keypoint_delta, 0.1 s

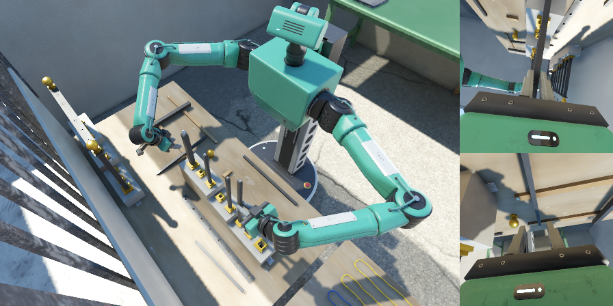R -280 989 704, 43 82 38, -66 0 75, 40. L 13 870 349, -57 50 66, -76 0 -65, 12. Base. Camera 1121, -3 84 55, 100 3 0

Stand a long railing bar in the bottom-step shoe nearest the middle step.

R500500500 L501505500508500509490500493 B500500500
